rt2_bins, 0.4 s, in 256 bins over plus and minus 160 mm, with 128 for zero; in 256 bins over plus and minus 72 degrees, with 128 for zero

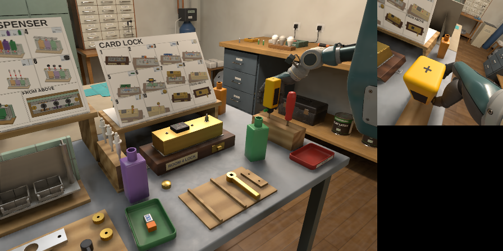R 600 -276 914, -3 35 -94, 100 8 -1, 59, tips 14 10 124, 24 83 125, 6 84 125, -10 41 65, -21 39 59. Camera -84 472 1288, 78 -44 -44, -50 -87 -1

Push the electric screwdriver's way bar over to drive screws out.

0 129 121 128 128 128 128 99 128 128 128 128 128 128 128 128 128 128 128 128 128 128 128
